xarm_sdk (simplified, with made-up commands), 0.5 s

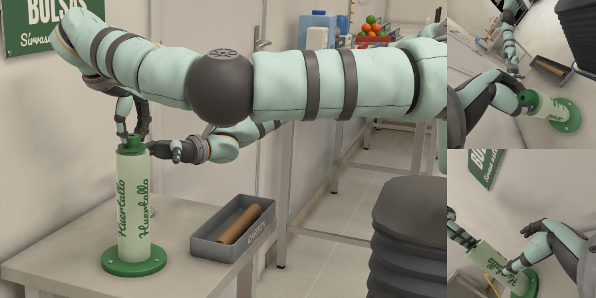R 615 64 157, -18 98 1, 98 18 -1, 76, tips 12 -5 105, 18 83 105, 4 84 105. L 585 196 237, 0 0 -100, 15 99 0, 23, tips 13 -22 104, 17 -58 105, 3 -58 105. Base. Camera 75 1046 519, 36 -89 -29, -92 -38 2
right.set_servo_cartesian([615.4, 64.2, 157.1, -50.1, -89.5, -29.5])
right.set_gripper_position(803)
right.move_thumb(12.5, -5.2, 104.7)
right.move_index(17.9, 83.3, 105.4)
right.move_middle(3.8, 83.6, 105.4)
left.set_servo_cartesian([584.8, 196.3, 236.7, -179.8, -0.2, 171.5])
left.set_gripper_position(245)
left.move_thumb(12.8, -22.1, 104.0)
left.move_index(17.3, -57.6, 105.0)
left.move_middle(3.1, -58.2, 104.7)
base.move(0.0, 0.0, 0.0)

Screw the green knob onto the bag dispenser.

right.set_servo_cartesian([615.0, 63.4, 157.5, -44.2, -89.5, -35.3])
right.set_gripper_position(805)
right.move_thumb(12.6, -6.0, 104.5)
right.move_index(17.8, 83.3, 105.4)
right.move_middle(3.8, 83.8, 105.4)
left.set_servo_cartesian([584.7, 195.1, 237.3, -180.1, 0.1, 149.7])
left.set_gripper_position(293)
left.move_thumb(12.8, -20.0, 104.3)
left.move_index(17.4, -61.0, 105.2)
left.move_middle(3.0, -61.2, 104.8)
base.move(0.1, -0.1, 0.0)
